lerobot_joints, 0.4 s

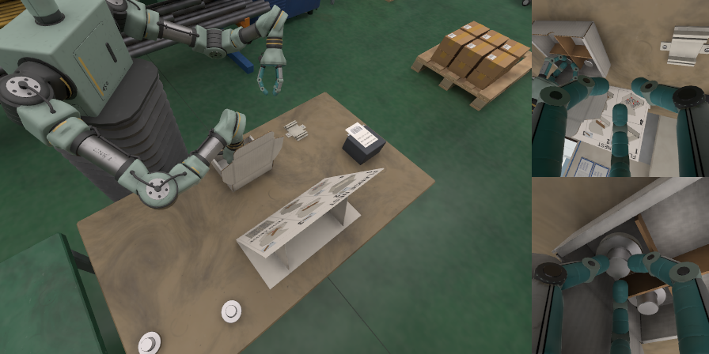R joints 63 23 -71 93 104 -125 33, 517 -116 47, 6 -7 -100, 28 96 -5, 25, tips 0 -22 146, 18 7 145, -17 10 145. L joints 57 24 -20 75 122 -135 -33, 599 182 187, 7 -58 -81, 40 76 -51, 28, tips 0 22 146, 19 -11 146, -19 -11 147. Torso joints 401. Base. Camera 651 -609 846, -3 52 -85, 99 13 4
{"right_j1.pos": 62.9, "right_j2.pos": 23.4, "right_j3.pos": -70.9, "right_j4.pos": 93.2, "right_j5.pos": 104.3, "right_j6.pos": -125.1, "right_j7.pos": 33.1, "right_grip.pos": 17, "right_thumb_x.pos": 0.0, "right_thumb_y.pos": -21.9, "right_thumb_z.pos": 145.7, "right_index_x.pos": 17.9, "right_index_y.pos": 7.2, "right_index_z.pos": 144.5, "right_middle_x.pos": -17.0, "right_middle_y.pos": 9.9, "right_middle_z.pos": 145.2, "left_j1.pos": 56.9, "left_j2.pos": 24.5, "left_j3.pos": -20.0, "left_j4.pos": 75.3, "left_j5.pos": 122.4, "left_j6.pos": -135.2, "left_j7.pos": -32.7, "left_grip.pos": 20, "left_thumb_x.pos": 0.0, "left_thumb_y.pos": 22.1, "left_thumb_z.pos": 146.4, "left_index_x.pos": 19.3, "left_index_y.pos": -11.3, "left_index_z.pos": 146.3, "left_middle_x.pos": -18.8, "left_middle_y.pos": -11.3, "left_middle_z.pos": 146.7, "t1.pos": 400.8, "forward.pos": 0.0, "left.pos": 0.0, "turn_left.pos": 0.0}

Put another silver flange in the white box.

{"right_j1.pos": 67.0, "right_j2.pos": 26.4, "right_j3.pos": -73.9, "right_j4.pos": 99.7, "right_j5.pos": 110.5, "right_j6.pos": -126.8, "right_j7.pos": 40.8, "right_grip.pos": 19, "right_thumb_x.pos": 0.0, "right_thumb_y.pos": -21.1, "right_thumb_z.pos": 146.0, "right_index_x.pos": 19.9, "right_index_y.pos": 12.2, "right_index_z.pos": 146.5, "right_middle_x.pos": -18.0, "right_middle_y.pos": 10.9, "right_middle_z.pos": 145.2, "left_j1.pos": 56.8, "left_j2.pos": 24.7, "left_j3.pos": -20.1, "left_j4.pos": 75.8, "left_j5.pos": 122.7, "left_j6.pos": -135.2, "left_j7.pos": -32.4, "left_grip.pos": 20, "left_thumb_x.pos": 0.0, "left_thumb_y.pos": 22.1, "left_thumb_z.pos": 146.4, "left_index_x.pos": 19.4, "left_index_y.pos": -11.4, "left_index_z.pos": 146.2, "left_middle_x.pos": -18.9, "left_middle_y.pos": -11.5, "left_middle_z.pos": 146.6, "t1.pos": 400.8, "forward.pos": 0.0, "left.pos": 0.0, "turn_left.pos": 0.0}
